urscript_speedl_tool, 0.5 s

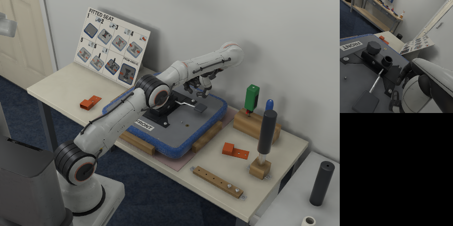R 117 1193 1570, -5 100 1, -82 -5 58, 6, tips 24 47 154, 25 87 157, 9 62 104, -14 57 93, -30 55 84. Base. Camera 1298, 0 64 77, 100 0 0

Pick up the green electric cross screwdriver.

speedl(in_tool([-0.001, -0.017, -0.017, 0.01, 0.01, 0.00]), a=5)
rq_move(244)
set_thumb([0.000, 0.000, 0.000])
set_index([0.000, 0.000, 0.000])
set_middle([0.000, 0.000, 0.000])
set_ring([0.000, 0.000, 0.000])
set_little([0.000, 0.000, 0.000])
set_base([0.000, 0.000, 0.000])
